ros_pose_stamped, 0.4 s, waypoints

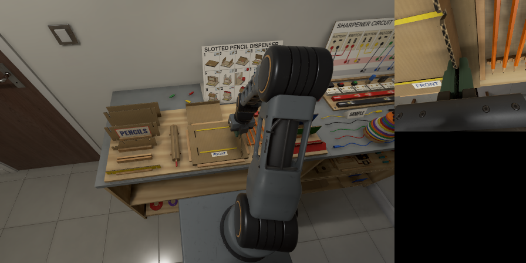R 446 -90 84, 0 0 -100, 0 -100 0, 3. Base. Head -8 55. Camera 11 156 753, 57 -8 -82, -14 -99 0
pose: {position: {x: 0.4462, y: -0.0900, z: 0.0842}, orientation: {x: -1.000, y: 0.001, z: -0.001, w: 0.001}}
gripper: {position: 0.0032}
base: {forward: 0.0000, left: 0.0000, turn_left: 0.000}
head: {pan: -0.141, tilt: 0.959}

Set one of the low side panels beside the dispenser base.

pose: {position: {x: 0.4463, y: -0.0898, z: 0.0824}, orientation: {x: -1.000, y: 0.000, z: -0.001, w: 0.002}}
gripper: {position: 0.0142}
base: {forward: 0.0002, left: 0.0000, turn_left: 0.000}
head: {pan: -0.142, tilt: 0.959}
